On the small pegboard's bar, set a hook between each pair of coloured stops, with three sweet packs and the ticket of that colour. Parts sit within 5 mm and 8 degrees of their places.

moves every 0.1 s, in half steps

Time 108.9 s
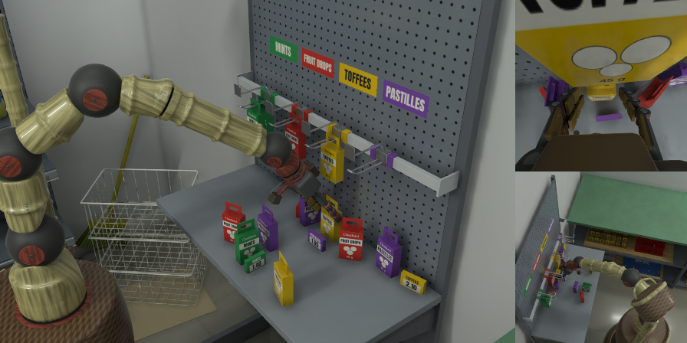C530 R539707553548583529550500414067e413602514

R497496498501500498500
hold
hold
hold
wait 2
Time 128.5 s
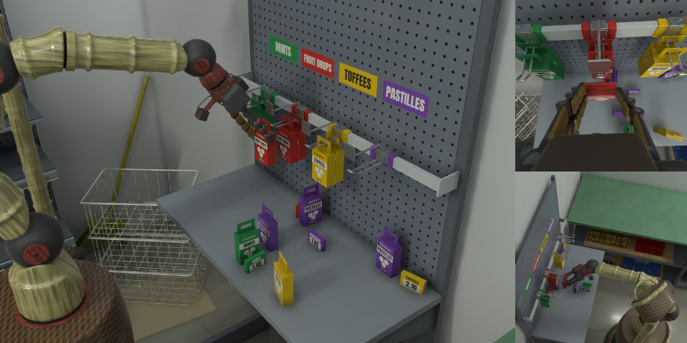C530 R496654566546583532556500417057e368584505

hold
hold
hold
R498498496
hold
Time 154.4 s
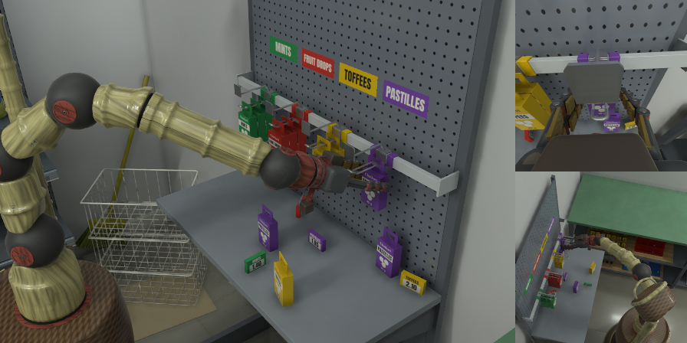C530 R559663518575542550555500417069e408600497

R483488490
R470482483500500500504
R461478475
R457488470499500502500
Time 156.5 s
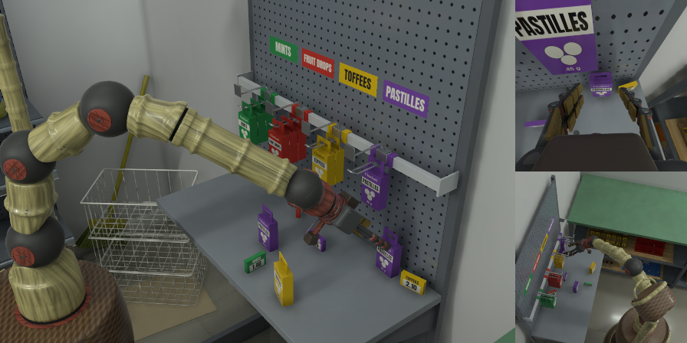C530 R561698510561571535549501413073e424605497

R523526513
R526528515
R525528514
R523524513498502499482
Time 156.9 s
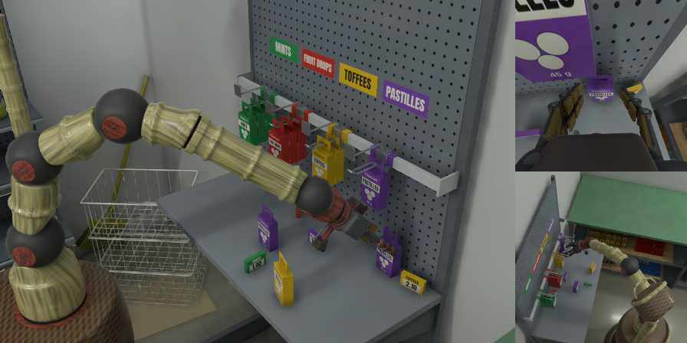C530 R567704513561571535549501413073e430609498

R519520512
R514514508501500498500
R508508503
hold
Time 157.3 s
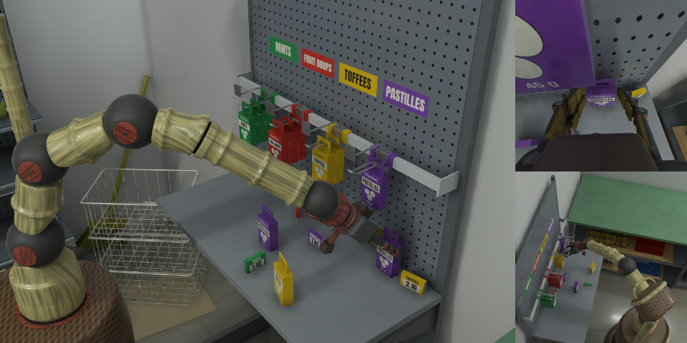C530 R570708516561571535549501413061e433612498

hold
hold
R494482495
R488468493
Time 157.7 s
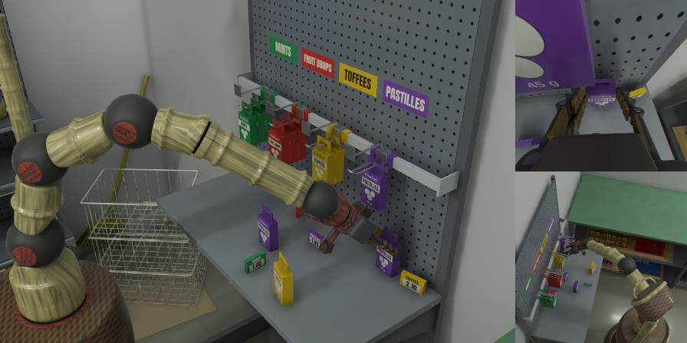C530 R570707515561571535549501413057e433612498

R478456489
R469458484500498500500
R454452475499496502500
R435444466499496502500
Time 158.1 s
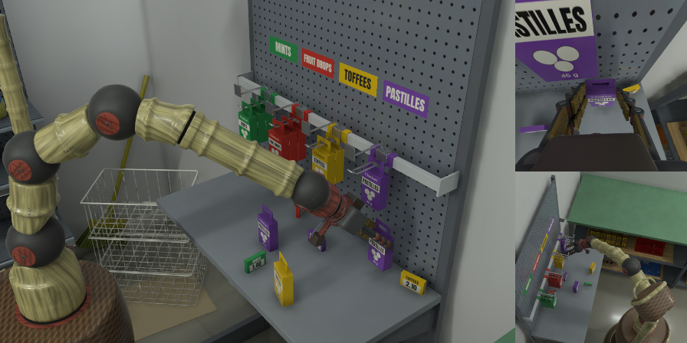C530 R562698511561571536550500414057e426607497

R423432459500494500500
R417426460500494500500
R421418465500494500500
R428410473500496500500
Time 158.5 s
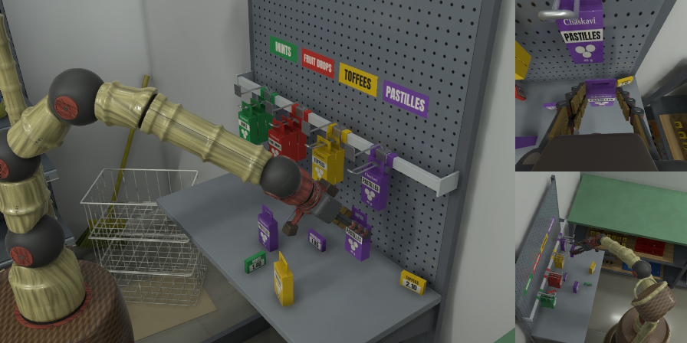C530 R546683504560570538553500415057e410597496

R437400480500496500500
R447394490500496500500
R466398499
R484410508502498501500
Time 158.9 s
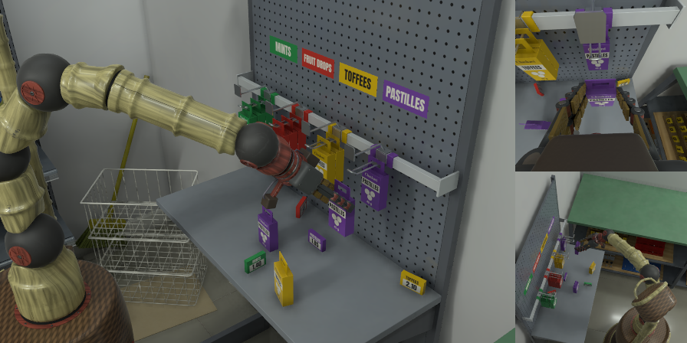C530 R537663502560570539555500416057e397590497

R499434512500498503500
R504456511500498503500
R502478507
hold
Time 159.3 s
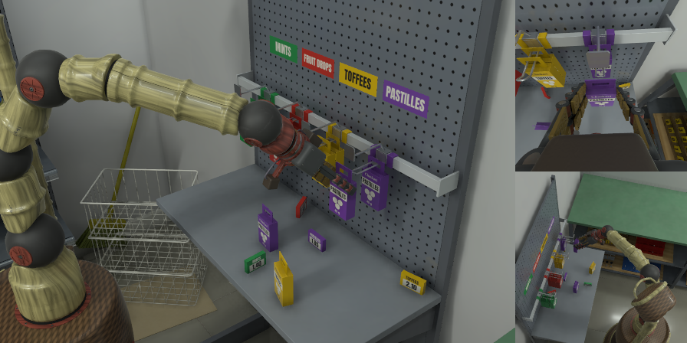C530 R538655504558571540556501417057e396588497

hold
R497496498
R498498499
R505500504
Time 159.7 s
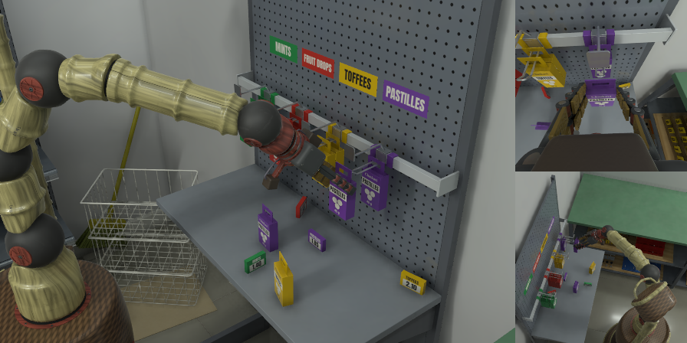C530 R538655504558571540556501417057e396588497

R513502510
R519504512
R520504513
R519506515
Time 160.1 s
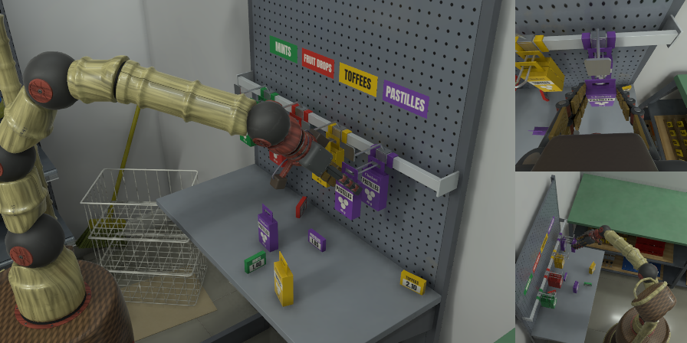C530 R542657507558571540556501417057e400589497

R519508515
R520506513
R524502515
R528496519
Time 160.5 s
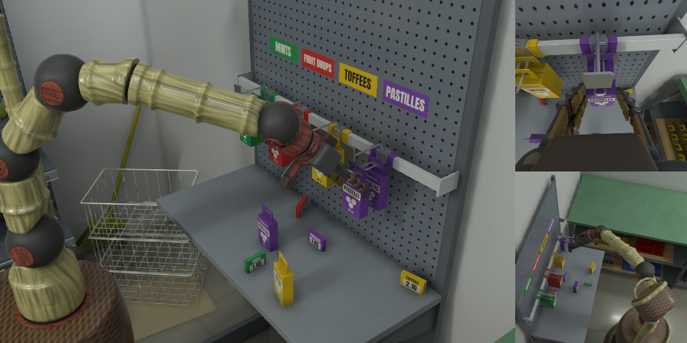C530 R547659510558571540556501417057e404591498

R530494520
R526496515
R517498510
R506500505
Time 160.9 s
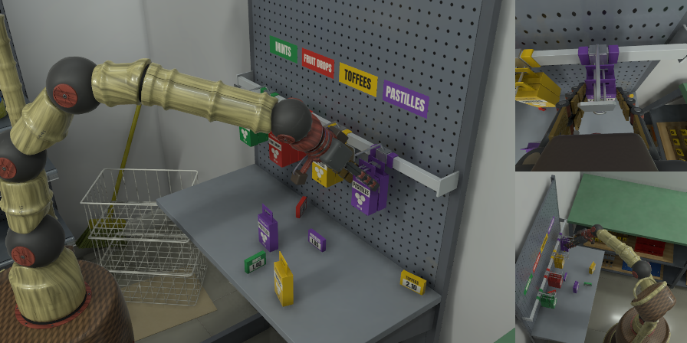C530 R553659514558571540556501417057e409592498

hold
hold
R497496498501500498512
hold
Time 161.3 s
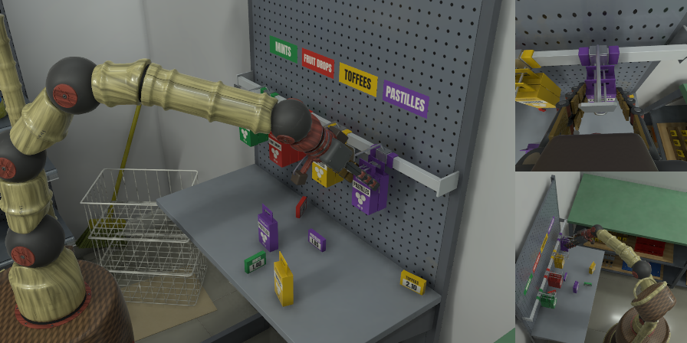C530 R553659514558571540556501417057e409593498

hold
hold
hold
hold
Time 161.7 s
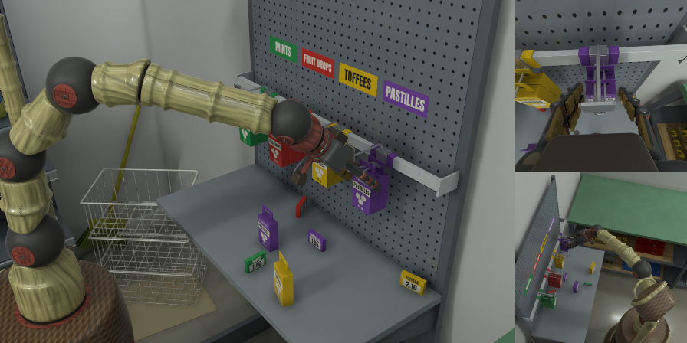C530 R553659514558571540556501417069e409593498

R497496498
R490486493
R480476487500500500504
R469466481
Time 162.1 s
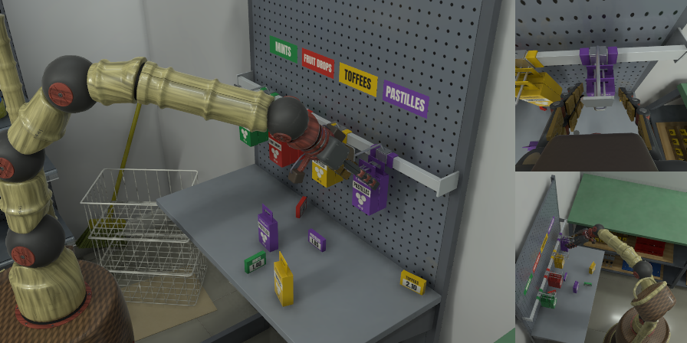C530 R550656512559570540556501417069e407592498

R460466477500502500500
R449478471499504502500
R437494467499504502500
R427518467499506502500
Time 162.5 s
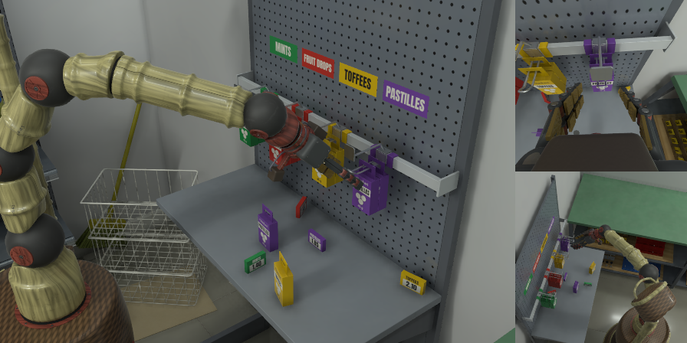C530 R539654506559571538554500416073e398588498

R423536466499510502500
R420552467499512502500
R420562470500512503500
R420570470499512504500
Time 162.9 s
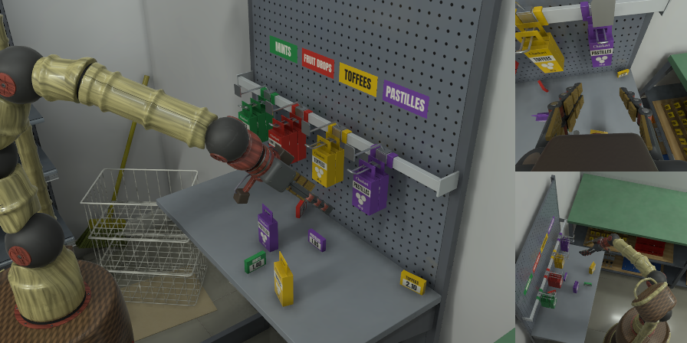C530 R523665500562571533546501411073e384587500

R422572471499512504500
R424572475499512502500
R424574478500512500500
R425576480500512500500
